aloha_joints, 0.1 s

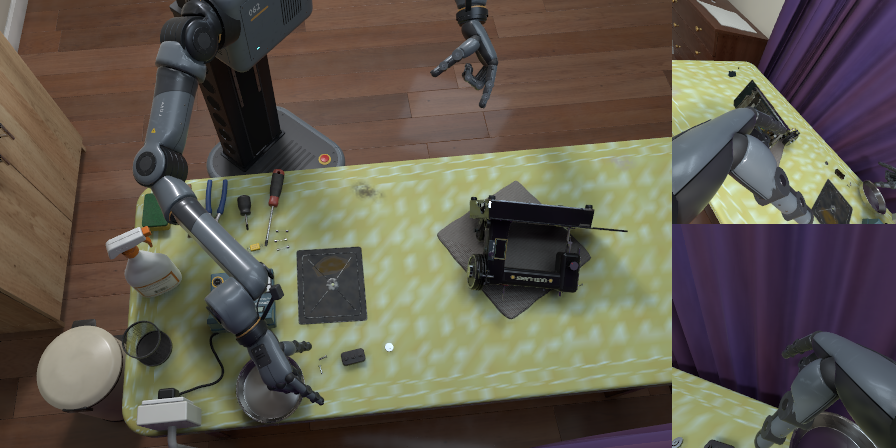R joints 29 63 -14 67 62 -34 46, 720 -578 891, 53 34 -78, 73 -65 21, 71, tips 17 -13 122, 29 105 124, 6 44 75, -13 40 67. L joints 56 63 -33 96 -90 54 -103, 610 52 1083, 1 -88 -47, -95 -16 27, 71, tips 17 13 122, 29 -105 124, 6 -44 75, -13 -40 67. Torso joints 549. Camera 894 -682 1994, -28 32 -90, 77 64 -1
[0.970, 1.099, -0.571, 1.684, -1.572, 0.945, -1.797, 0.74, 0.017, 0.013, 0.122, 0.029, -0.105, 0.124, 0.006, -0.044, 0.075, -0.013, -0.040, 0.067, 0.502, 1.098, -0.251, 1.165, 1.074, -0.592, 0.795, 0.74, 0.017, -0.013, 0.122, 0.029, 0.105, 0.124, 0.006, 0.044, 0.075, -0.013, 0.040, 0.067, 0.549]

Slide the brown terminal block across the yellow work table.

[0.968, 1.099, -0.571, 1.685, -1.571, 0.944, -1.798, 0.74, 0.017, 0.013, 0.122, 0.029, -0.105, 0.123, 0.006, -0.044, 0.075, -0.013, -0.039, 0.067, 0.529, 1.088, -0.284, 1.134, 1.174, -0.681, 0.853, 0.74, 0.017, -0.013, 0.122, 0.029, 0.105, 0.123, 0.006, 0.044, 0.075, -0.013, 0.040, 0.066, 0.550]
